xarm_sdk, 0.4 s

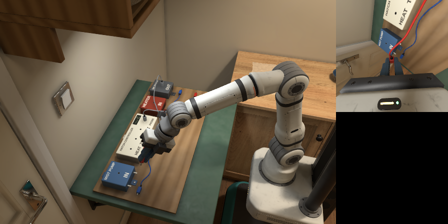R 574 304 149, 50 31 -81, -70 -41 -59, 12. Camera 285 866 990, 23 -68 -70, -96 -29 -3
arm.set_servo_cartesian([574.4, 303.5, 148.8, -143.9, 0.9, -59.0])
arm.set_gripper_position(91)

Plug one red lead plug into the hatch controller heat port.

arm.set_servo_cartesian([612.9, 269.8, 154.0, -145.1, -16.7, -54.3])
arm.set_gripper_position(0)
